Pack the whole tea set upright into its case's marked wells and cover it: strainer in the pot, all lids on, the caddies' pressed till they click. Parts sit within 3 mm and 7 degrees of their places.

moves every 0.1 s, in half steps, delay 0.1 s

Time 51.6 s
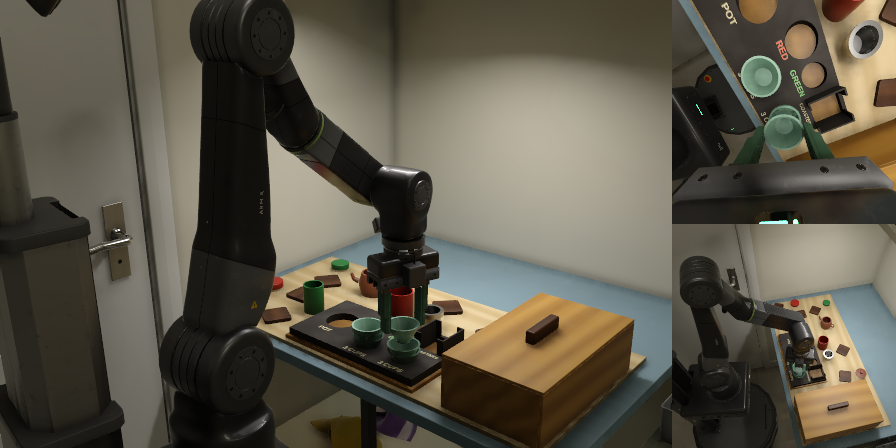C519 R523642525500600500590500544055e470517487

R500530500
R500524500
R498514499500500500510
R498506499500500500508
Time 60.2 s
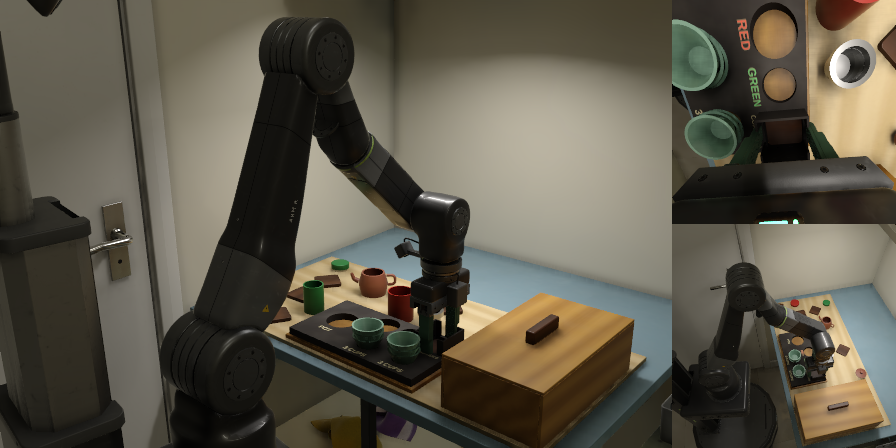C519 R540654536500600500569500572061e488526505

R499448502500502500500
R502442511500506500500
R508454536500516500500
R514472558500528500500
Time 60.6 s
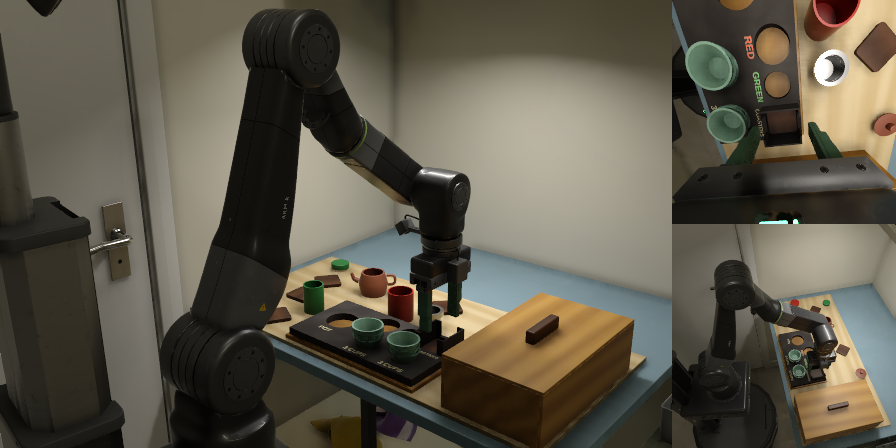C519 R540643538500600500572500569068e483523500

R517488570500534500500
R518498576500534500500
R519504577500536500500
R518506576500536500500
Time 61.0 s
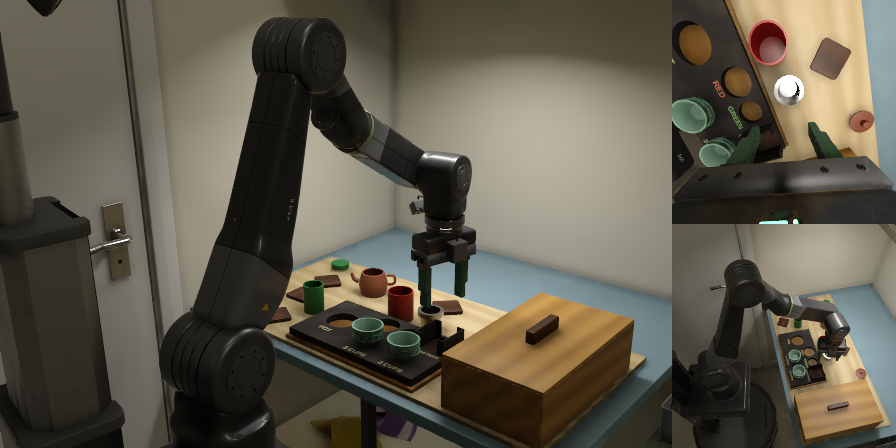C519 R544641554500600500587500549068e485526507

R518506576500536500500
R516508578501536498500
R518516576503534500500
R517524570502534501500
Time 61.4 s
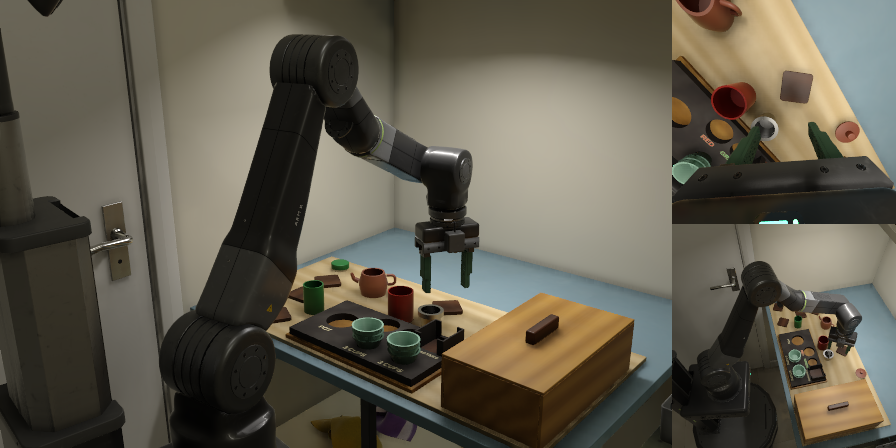C519 R548643572500600500597500523068e490533518

R514538558500528500500
R509546542501518498500
R504542521501510498500
R502530504
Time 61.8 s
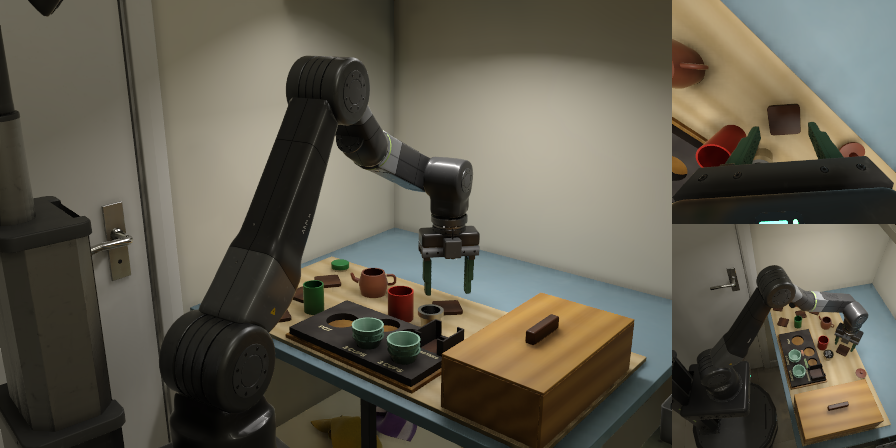C519 R551653584500600499600500504068e495543530

R500514497
hold
hold
hold
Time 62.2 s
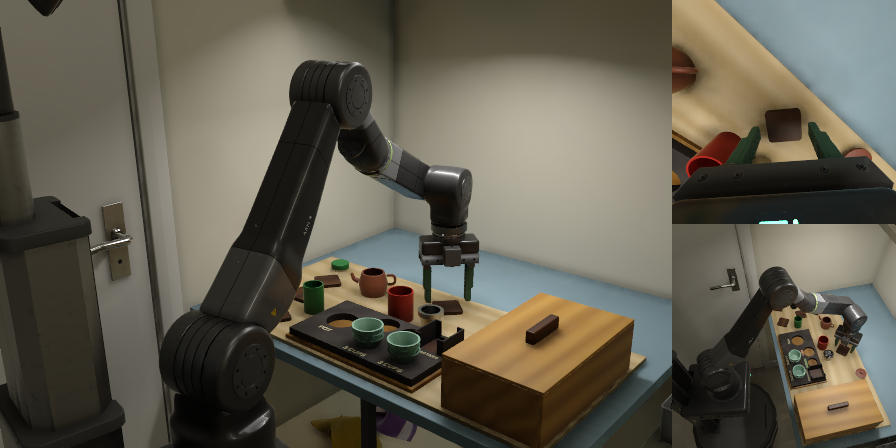C519 R551655584500600500600500504068e496543531

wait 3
R501500498
hold
R500498497
hold
hold
R498508499
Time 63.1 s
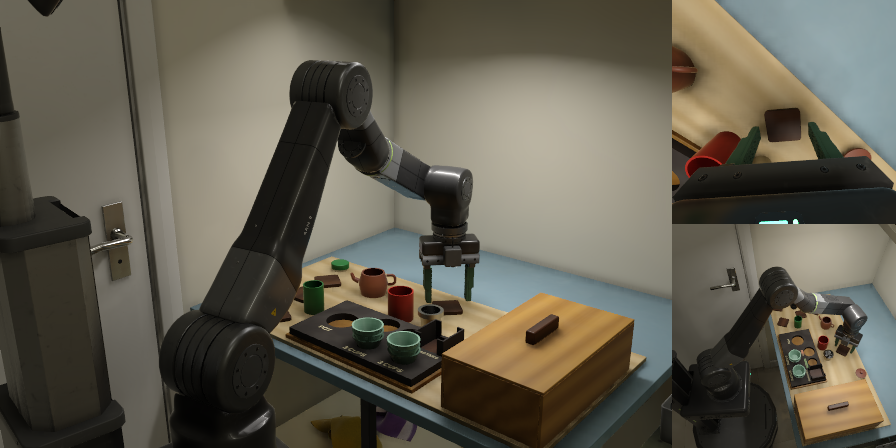C519 R551655584500600500600500504068e496543531

R498518499
R498516499
R498510499502500501480
hold
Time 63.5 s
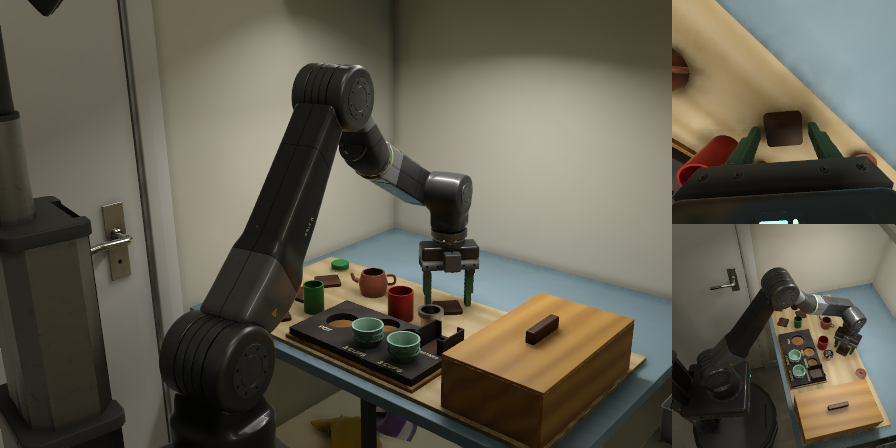C519 R551658584500600500600500504068e497545532

R500500497
hold
R500498497
hold
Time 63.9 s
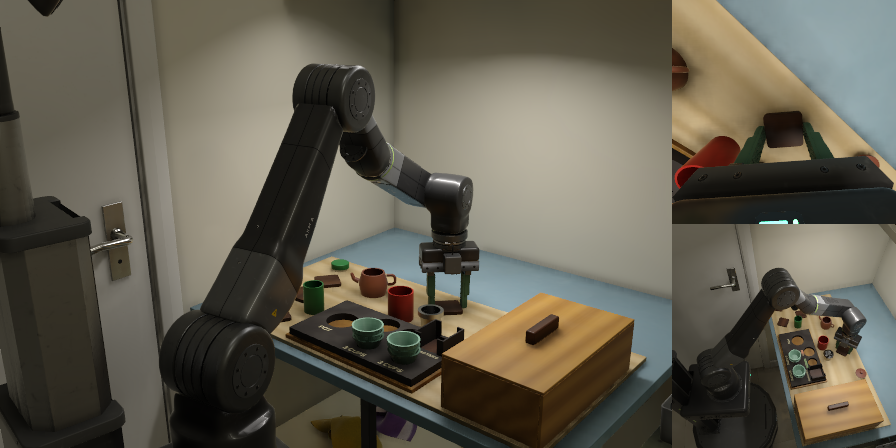C519 R551659584500600500600500504053e497545532

hold
R500498497500500500493
hold
R500498497500500500504
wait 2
R498484499
R498464496
R496440485500494497500
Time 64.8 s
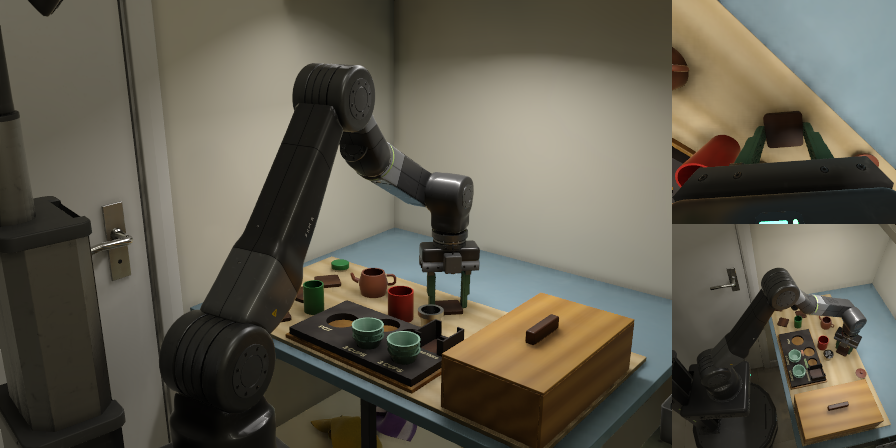C519 R551658583500600500600500504053e497544532

R493426470498486499500
R488428453497480498500
R486444439497474498500
R485462431498468496500
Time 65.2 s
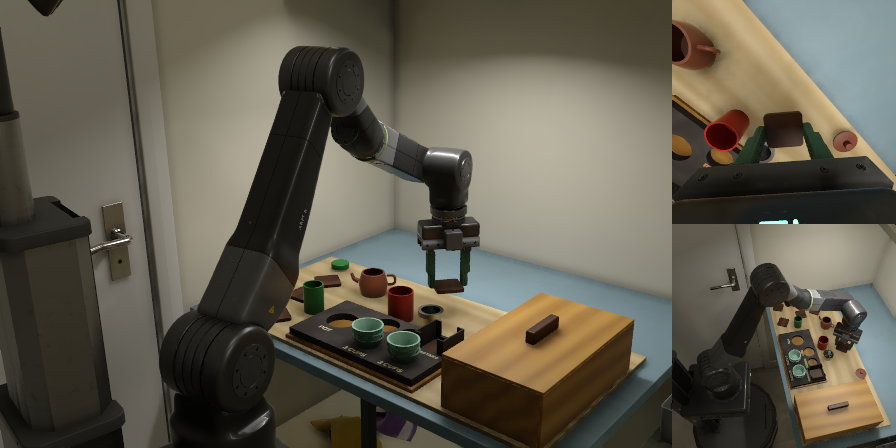C519 R549642576502600499599499516053e490534520

R484476425498466496500
R482486424497464498500
R481494423497464498500
R482498421500466497500
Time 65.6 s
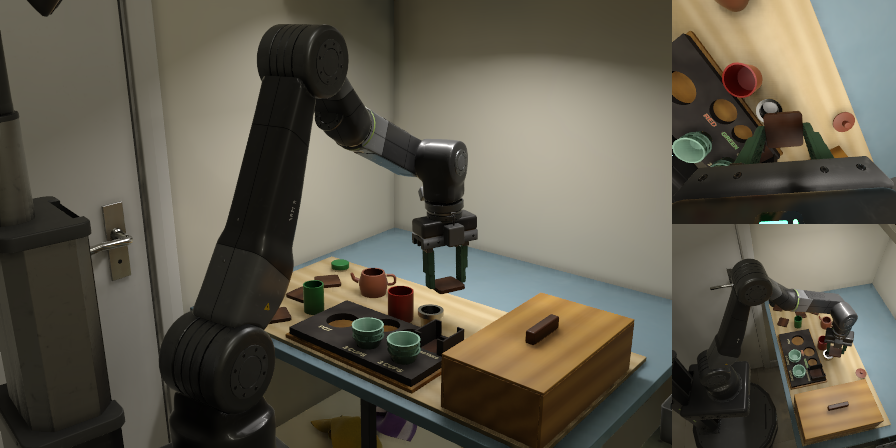C519 R546638562504600499592497538053e486528511

R484498422500466497500
R482498424498466496500
R482500428499468494500
R485508444499474494500
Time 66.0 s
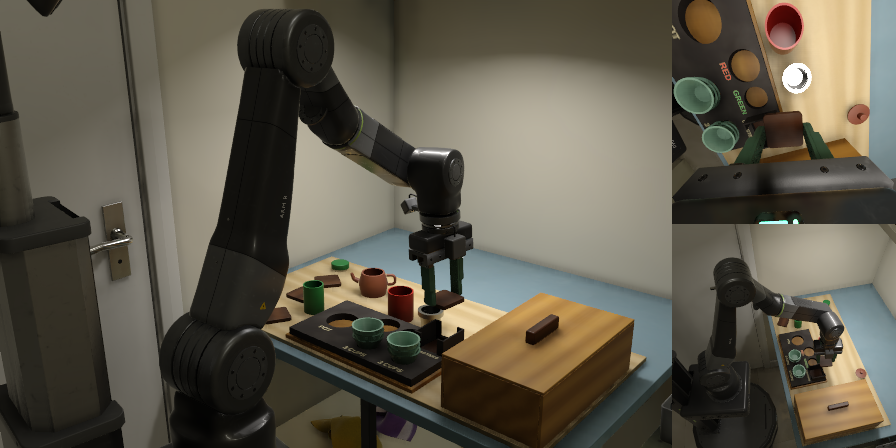C519 R543638545507600499579495562053e480522501

R491516463499482494500
R496524482498492496500
R498524493500498497500
R498514499
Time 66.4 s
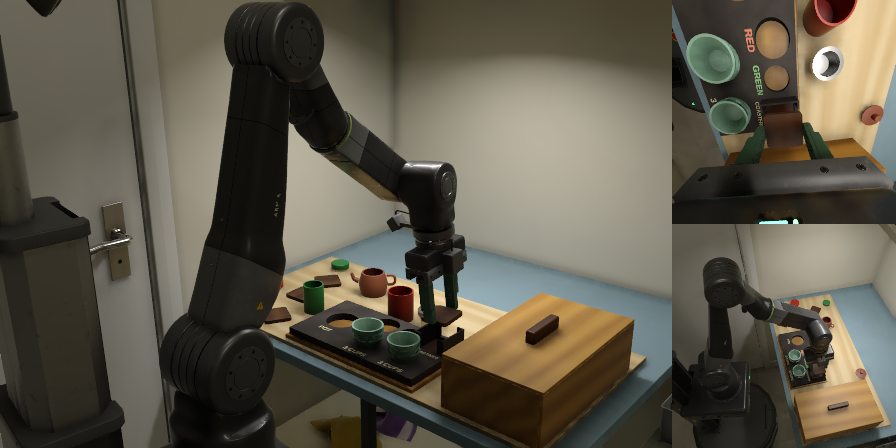C519 R541641536511599500569493572053e478521496

hold
hold
R497508500
R496516502
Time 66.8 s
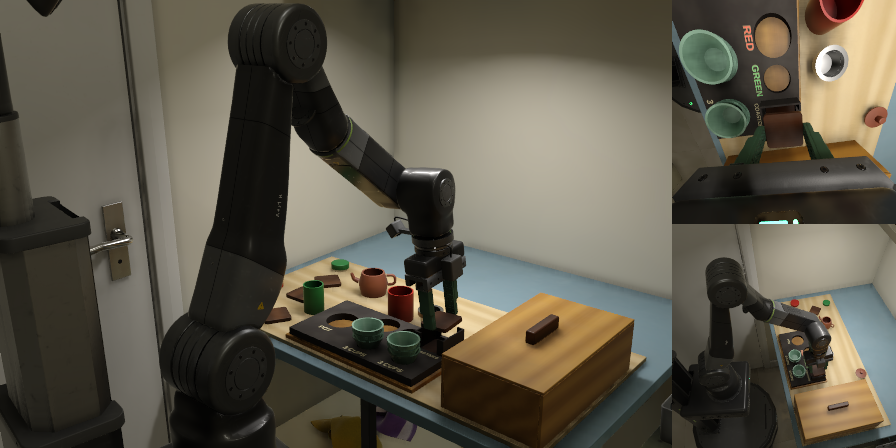C519 R541643536511599500569492572053e479521497

R494514501
R493506500
R493502500501500506500
R496504499500500510500
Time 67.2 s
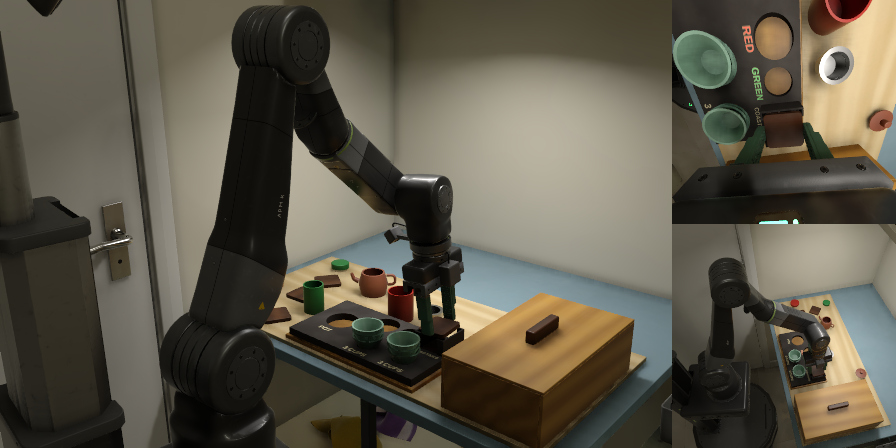C519 R539646536511599500569492572053e480522499

R500506500499500514500
R500508500501500516500
R501516498500500510500
R501526498
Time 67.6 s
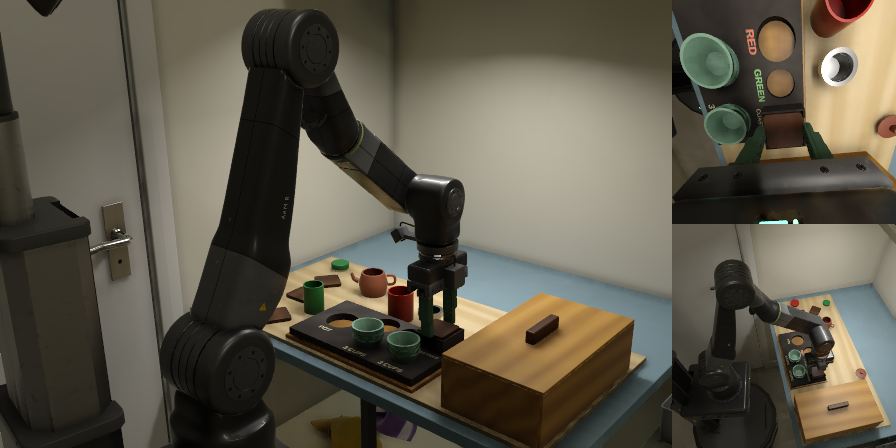C519 R540647536501600500569499572053e483523500

R500530500
R498524499
R498516499
R498510499500500500510
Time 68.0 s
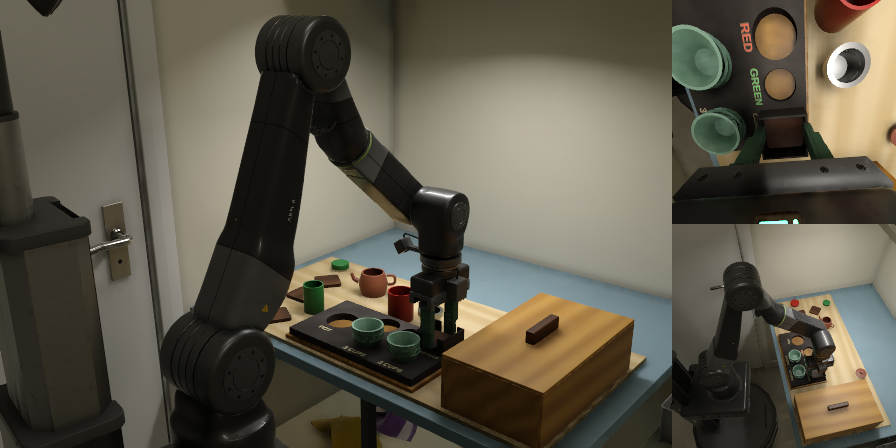C519 R540653536500600500569500572053e487525504

R498504499500500500508
hold
hold
hold
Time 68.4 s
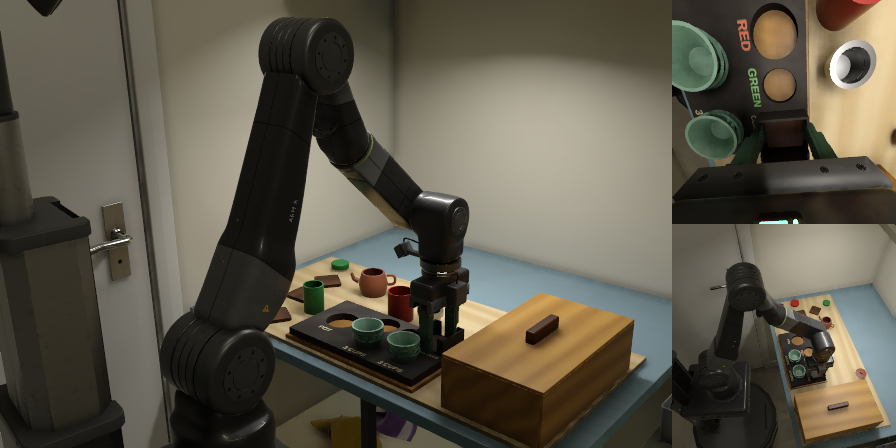C519 R540655536500600500569500572063e488526505

hold
hold
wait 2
R498480499
R498458499500500500507
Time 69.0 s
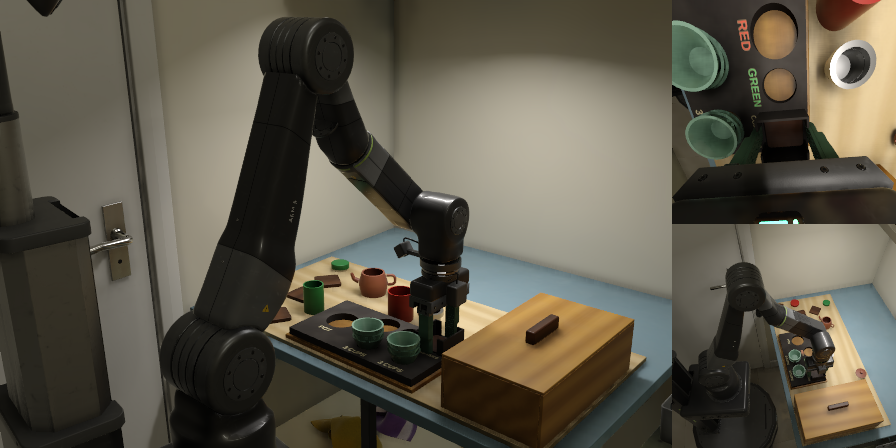C519 R540653536500600500569500572061e487525504

R493434502500502500500
R484420508500504500500
R456428525500508500500
R429450541500514500500
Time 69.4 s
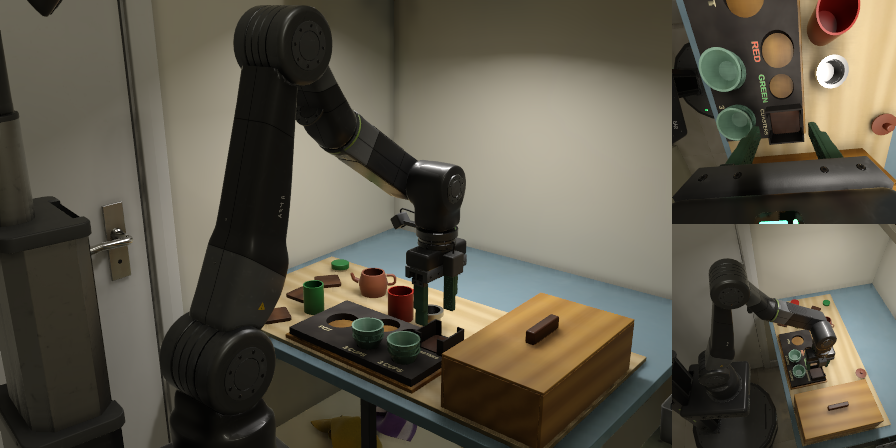C519 R537639538500600500571500571068e480522498

R411474551500516500500
R405490556502518501500
R404498558502520501500
R402500556500518500500
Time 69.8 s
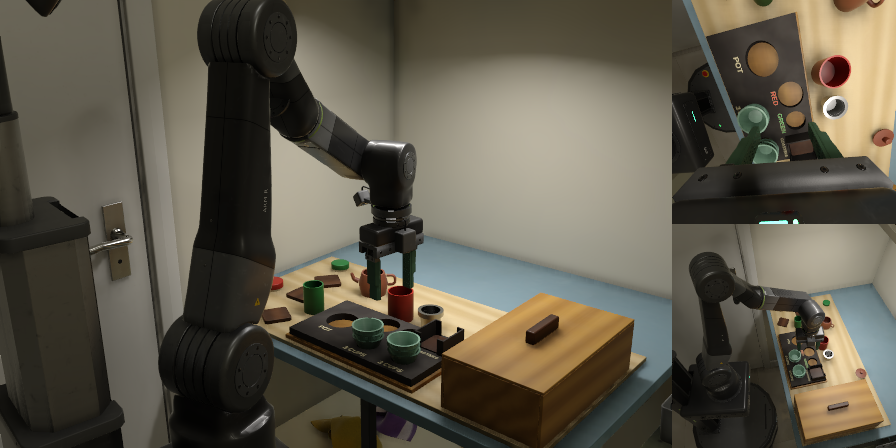C519 R518634549501600500579500561068e470519495

R402500556500518503500
R404500558500520503500
R404502558502520501500
R404502558502518501500
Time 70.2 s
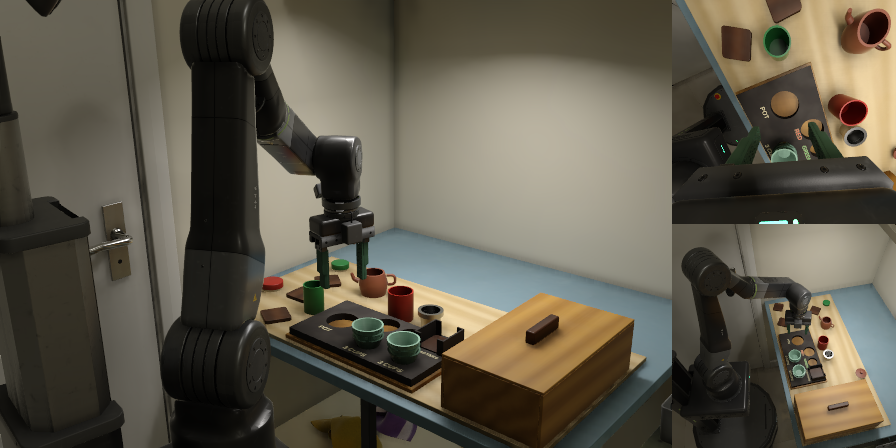C519 R494634563501600500588500547068e461519497

R404502558502518501500
R405508556502518501500
R410526552500518503500
R421548548500516503500
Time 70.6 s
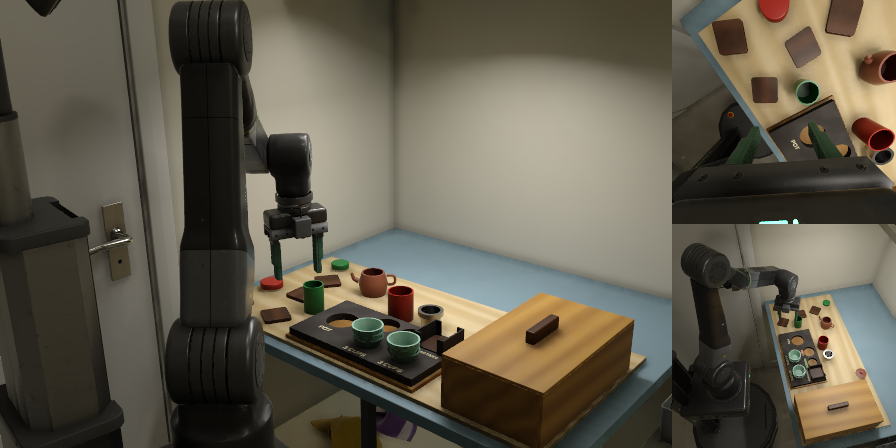C519 R475635574501600500593499536068e457520502

R447572533500510500500
R474586515500506500500
R491570506
R497542500
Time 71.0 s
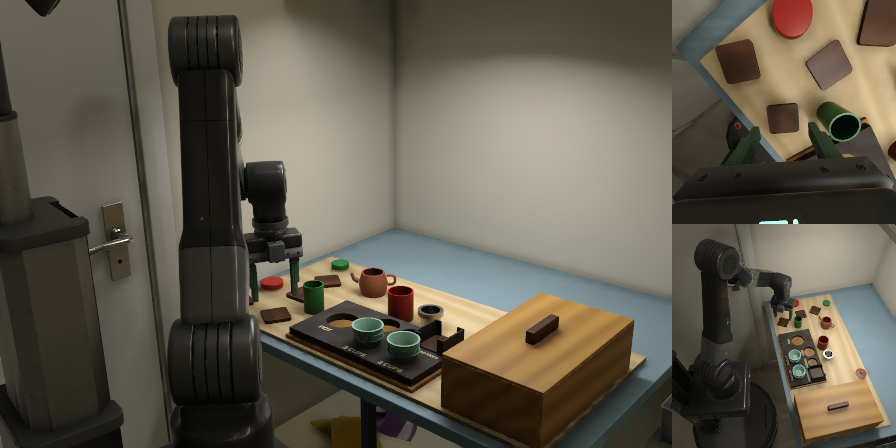C519 R465651580501600499596500529068e452525516

R500520497
hold
hold
hold
R502510497
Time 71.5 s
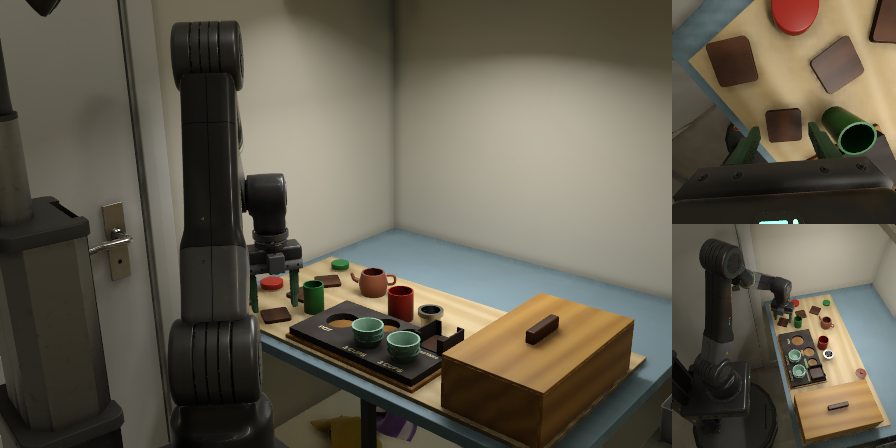C519 R465655580500600500596500529068e452527520

R502522497502498501500
R501520498
R501510498500500500480
R501504498
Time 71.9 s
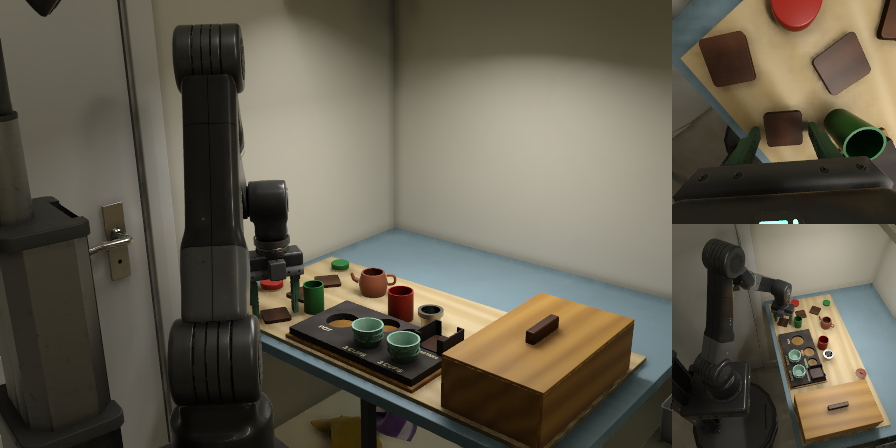C519 R465659580500600500595500530068e452528522

R501502498
hold
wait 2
R498500499500500500493
hold
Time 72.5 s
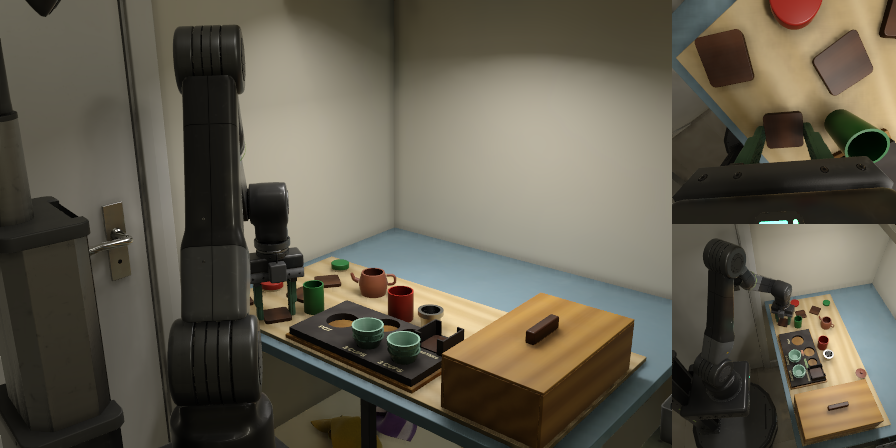C519 R465659580500600500595500530053e452529523

hold
R501500498500500500504
R501496498
R501482498
R502462497
R509434492500498500500
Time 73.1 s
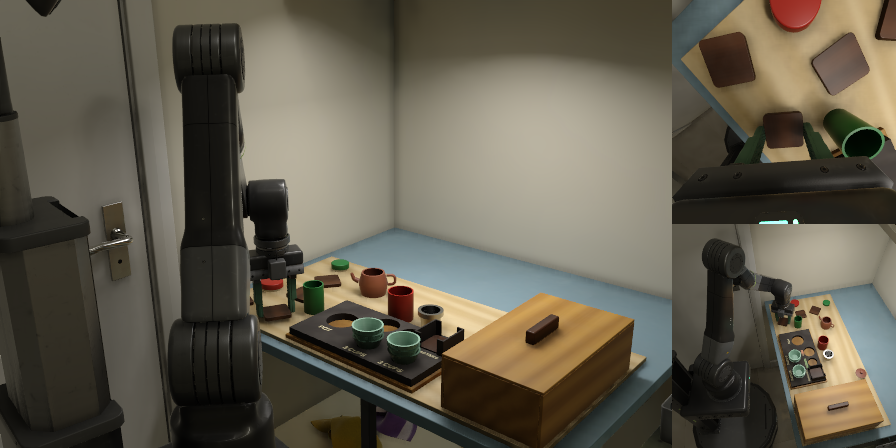C519 R465657580500600500595500530053e452528522

R520412487500496500500
R537408475500492497500
R554420465498490496500
R571446456497488498500
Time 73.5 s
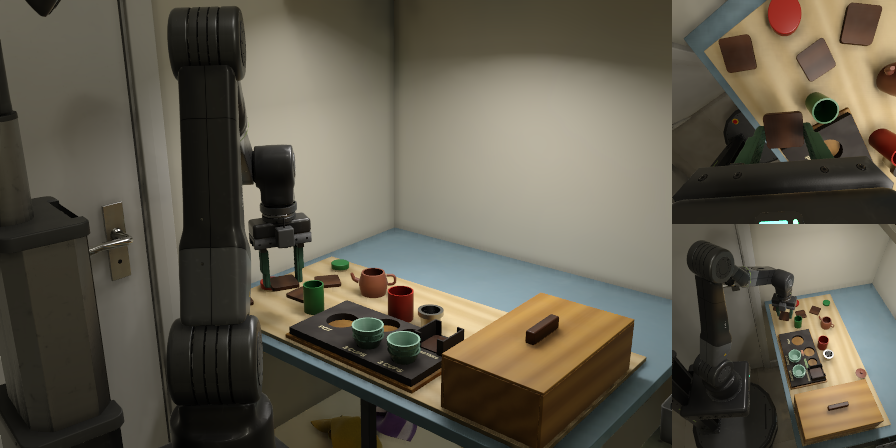C519 R471639576501600500594499534053e454522508

R586470450498484496500
R592488444498482496500
R593498443498482496500
R592502444498482496500
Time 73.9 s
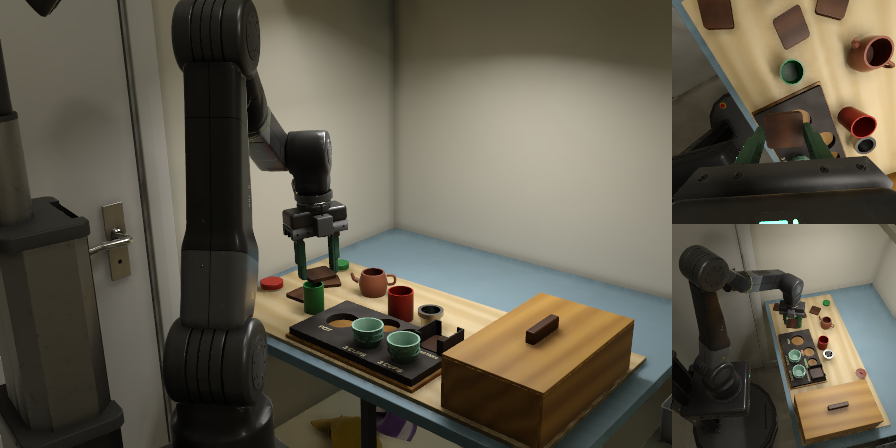C519 R493633564503600499588498547053e461519497

R592502444499482494500
R593504443499482494500
R593504443499482494500
R593506443499482494500
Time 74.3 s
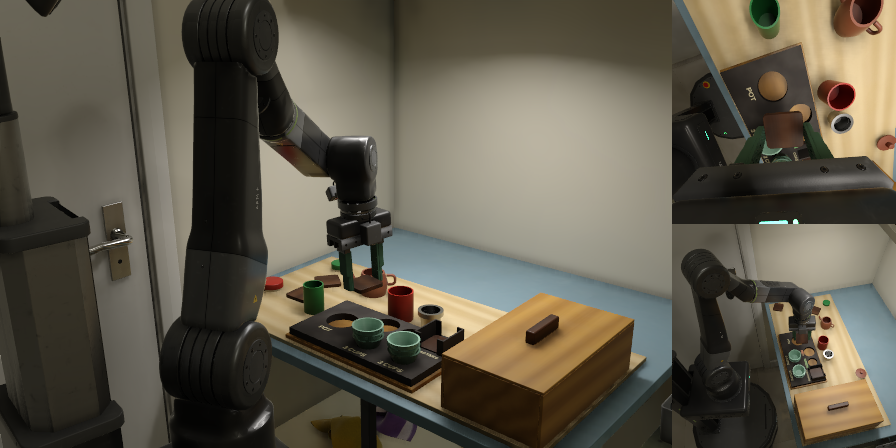C519 R513633552506600499581496558053e466518494

R593510443499482494500
R592514444498482496500
R588516446499484494500
R574524456499486494500
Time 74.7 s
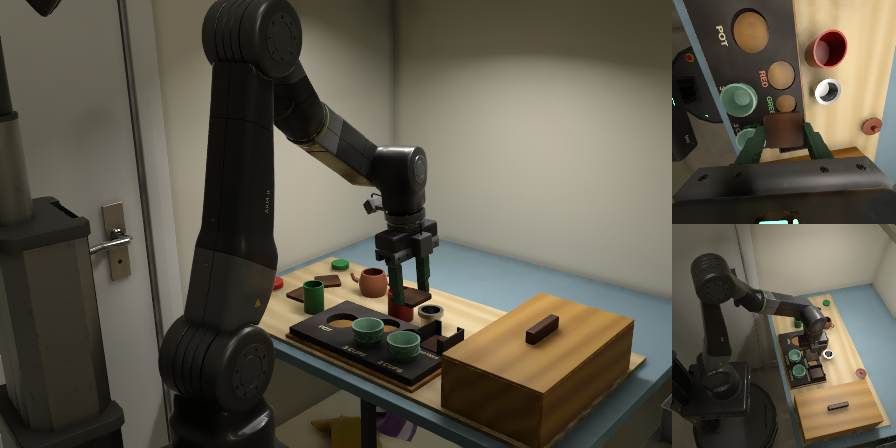C519 R531636542508600500573494568053e471519494

R555530467499490494500
R530532483500494497500
R506530495
R498518499
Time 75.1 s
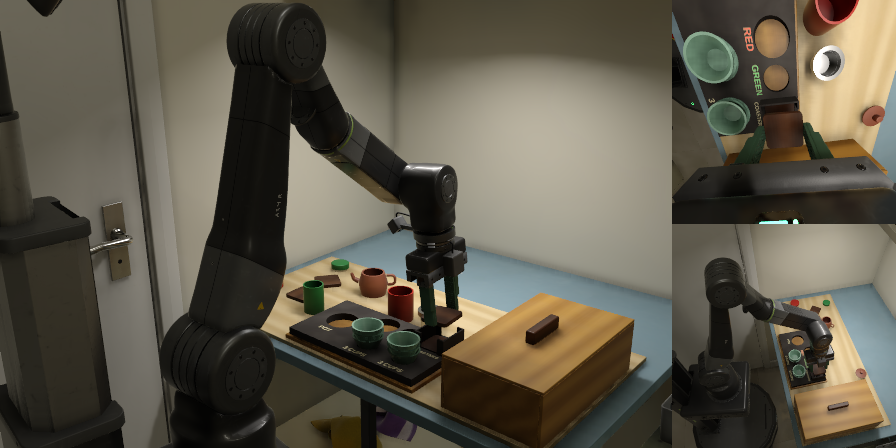C519 R541642536510599500569493572053e478521497

hold
hold
hold
R498508499
R497516500
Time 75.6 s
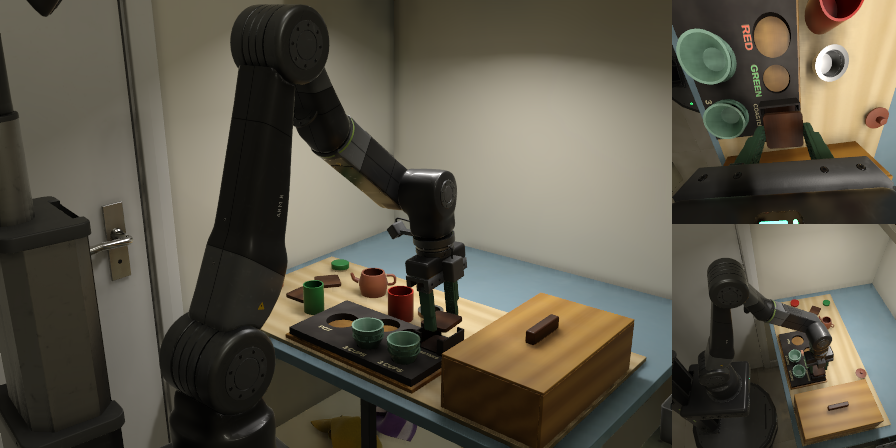C519 R541644536511599500569493572053e480521498

R493512500
R490506500
R493504500500500503500
R496504499500500510500
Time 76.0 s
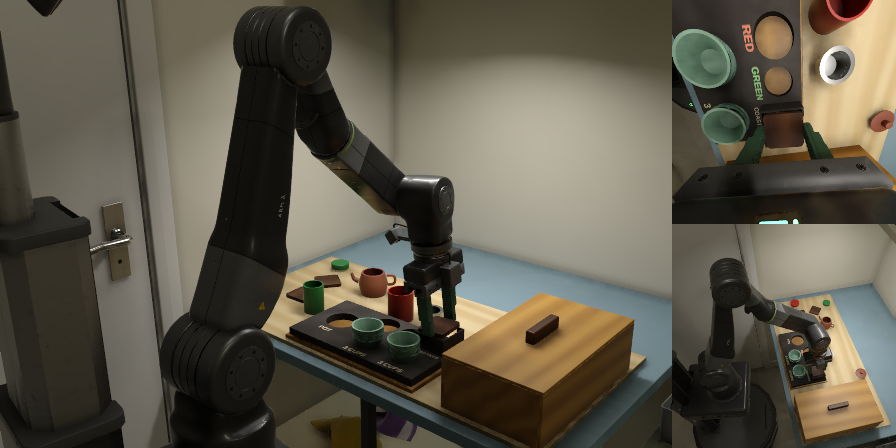C519 R540646536511599500569493572053e481522499

R498506499501500516500
R501510498501500516500
R503522500500500510500
R500534500
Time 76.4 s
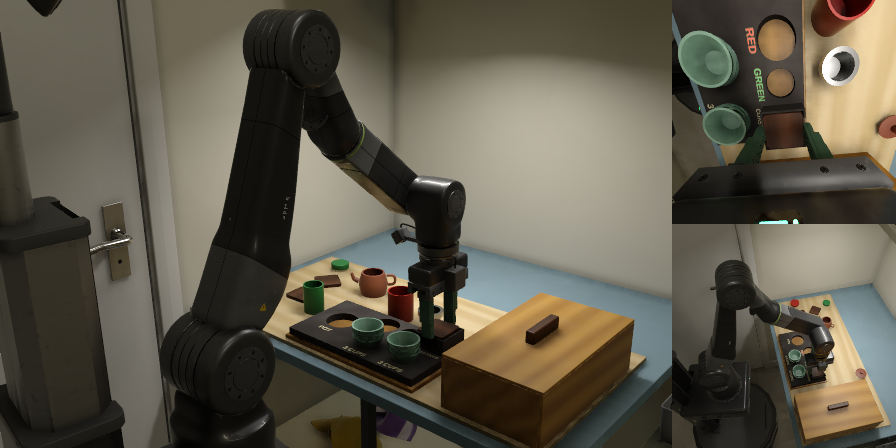C519 R540648536501600500569499572053e484523501

R500528500
R498514499500500500510
R498504499501500498508
hold
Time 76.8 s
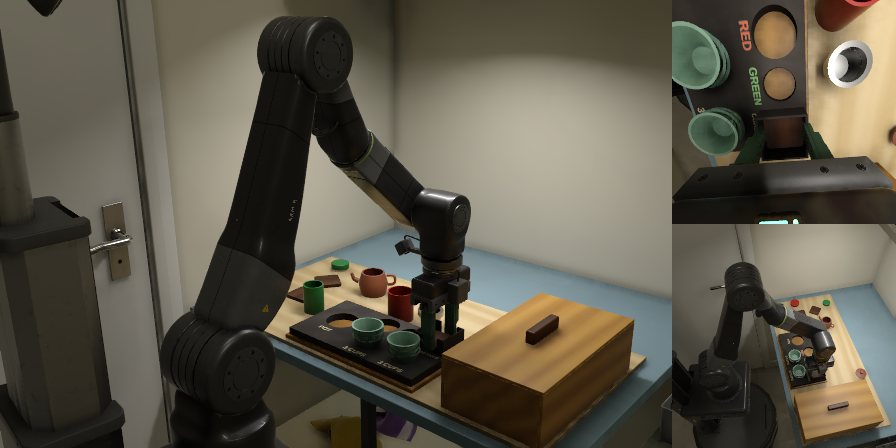C519 R540654536499600500569500572053e488526504

hold
hold
hold
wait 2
R498482499
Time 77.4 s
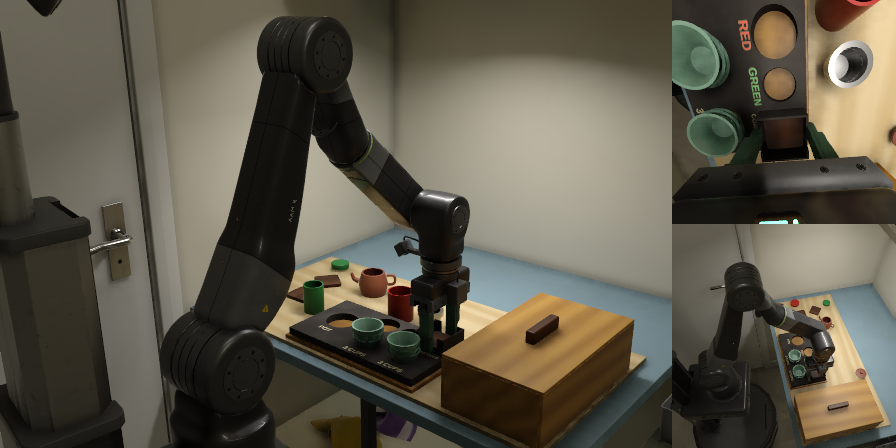C519 R540654536500600500569500572061e487526504

R498462499500502500507
R494440505
R490428517500504500500
R475442543500510500500
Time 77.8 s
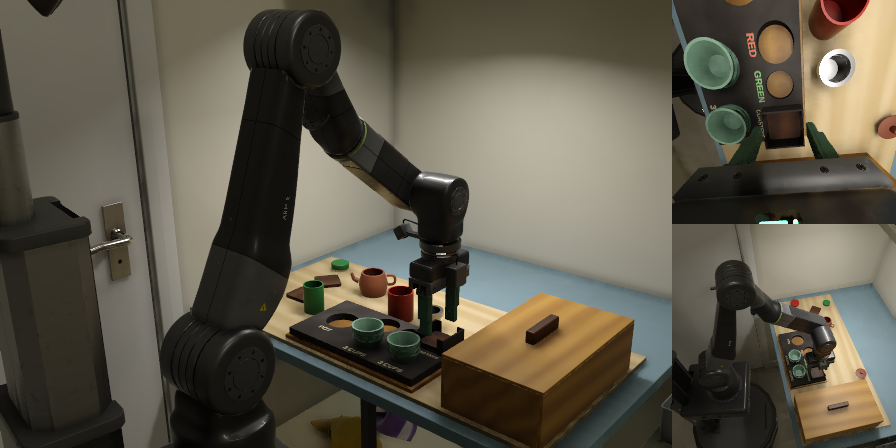C519 R539644537500600500570499572068e483523500

R461466568499514502500
R452486584499518502500
R450496590500520500500
R447500590500518500500
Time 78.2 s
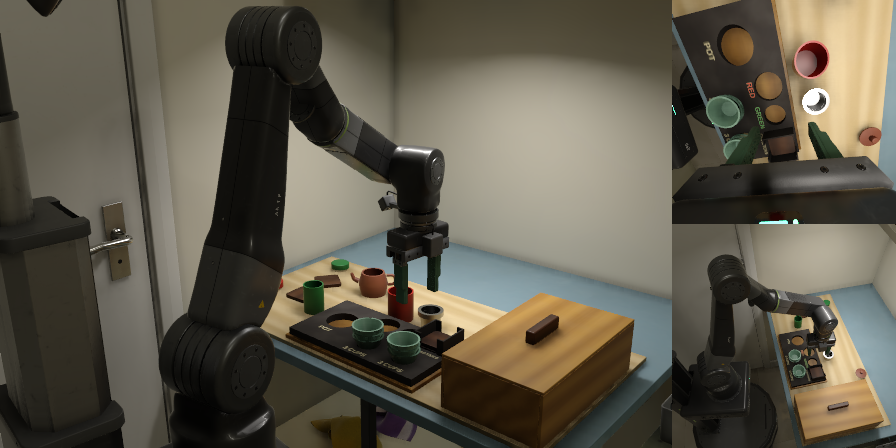C519 R530637552500600500578500563068e477522501

R447502590502518501500
R448502591502520501500
R450504590502520501500
R448504589502520501500
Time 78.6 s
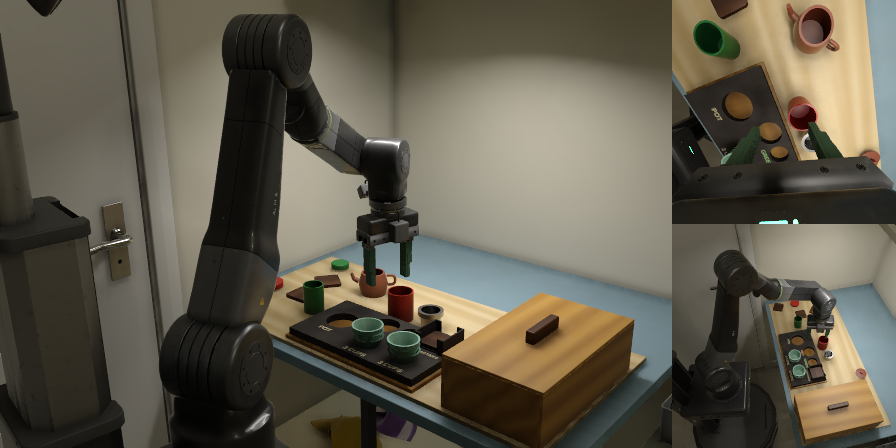C519 R519638573500600499586500550068e474525511

R448504589502520501500
R450508590500518500500
R450510590501518498500
R448512589503520500500
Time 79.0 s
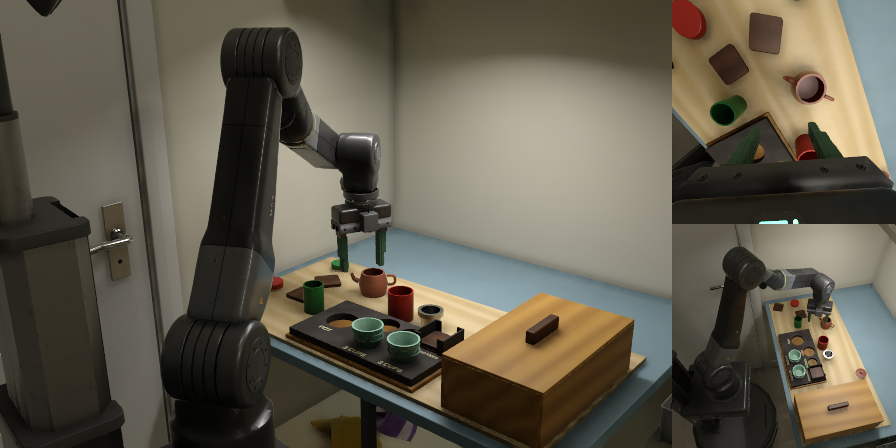C519 R507640593500600499593500537068e471530523

R449514587502520501500
R450520585502518501500
R453528582502516501500
R462540567502514501500
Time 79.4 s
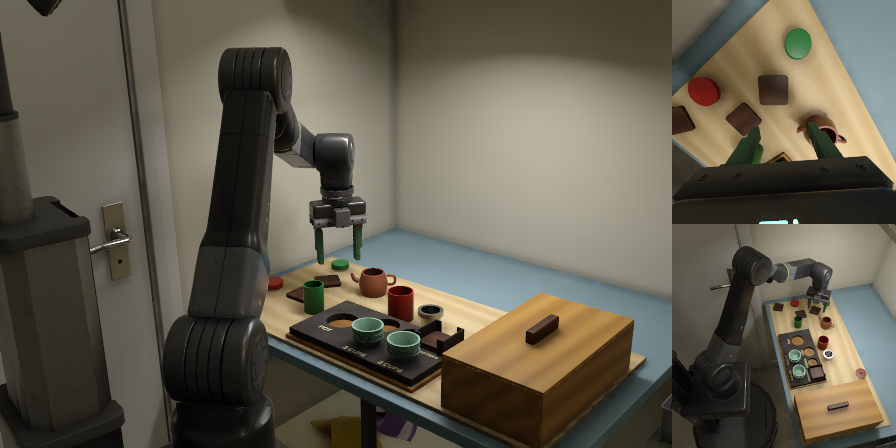C519 R496644613500600500597500523068e467538536

R472550547502512501500
R486544522
R496530505
R500516497501500498500
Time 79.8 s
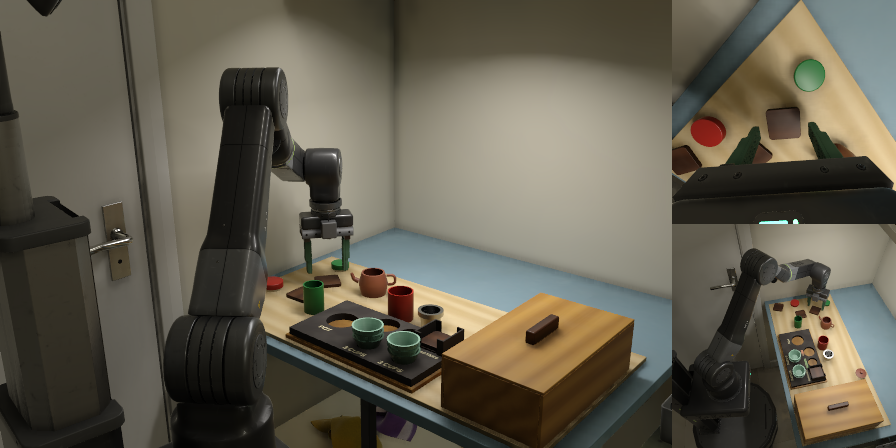C519 R490654622500600500599501516068e465547546

hold
hold
hold
hold
R501510496
